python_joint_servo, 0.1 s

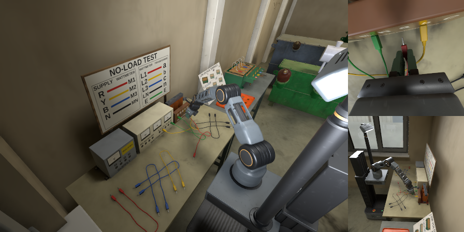R joints 31 52 80 22 30 -48, 594 -280 59, 37 0 -93, -1 -100 0, 11. Torso joints 509. Base. Camera 67 616 872, 47 -63 -62, -79 -61 2
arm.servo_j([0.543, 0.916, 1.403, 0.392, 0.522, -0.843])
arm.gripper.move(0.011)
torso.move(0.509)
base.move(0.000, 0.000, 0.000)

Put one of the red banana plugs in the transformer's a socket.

arm.servo_j([0.546, 0.925, 1.381, 0.385, 0.535, -0.838])
arm.gripper.move(0.000)
